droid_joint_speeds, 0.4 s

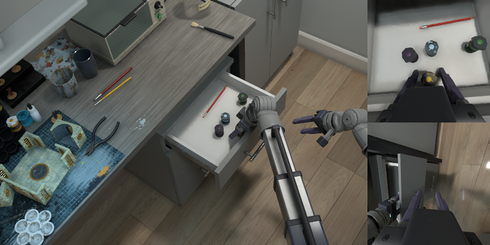R joints -11 73 87 28 -55 47, 717 55 61, 49 49 -72, -50 -51 -70, 36. L joints 2 114 138 -18 -72 46, 775 263 18, 30 31 -90, 70 -71 0, 55. Torso joints 233. Camera -120 398 1356, 58 3 -81, -11 -99 -12

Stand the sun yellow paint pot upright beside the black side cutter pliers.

[0.00, 0.000, 0.000, 0.00, 0.00, 0.00, 0.55, 0.00, 0.001, 0.001, 0.00, 0.00, 0.00, 1.00, 0.000]
